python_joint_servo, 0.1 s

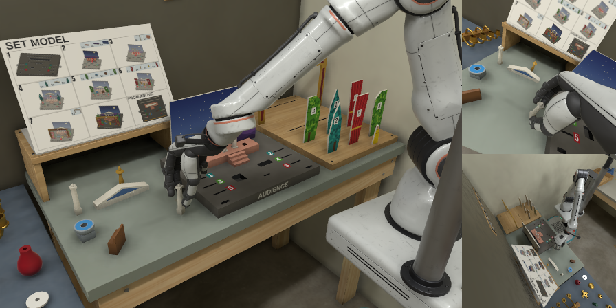R joints -56 15 120 -69 30 101, 438 449 861, -2 19 -98, 100 7 0, 34, tips 21 38 177, 34 94 178, 8 94 177, -14 57 93, -31 56 85. Torso joints 456. Base. Camera -344 761 1436, 76 -44 -48, -50 -86 1
arm.servo_j([-0.976, 0.260, 2.099, -1.204, 0.518, 1.758])
arm.gripper.move(0.034)
arm.move_thumb(0.021, 0.038, 0.177)
arm.move_index(0.034, 0.094, 0.178)
arm.move_middle(0.008, 0.094, 0.177)
arm.move_ring(-0.014, 0.057, 0.093)
arm.move_little(-0.031, 0.056, 0.085)
torso.move(0.456)
base.move(0.000, 0.000, 0.000)

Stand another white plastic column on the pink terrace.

arm.servo_j([-0.977, 0.263, 2.100, -1.213, 0.517, 1.769])
arm.move_thumb(0.021, 0.038, 0.176)
arm.move_little(-0.030, 0.056, 0.085)
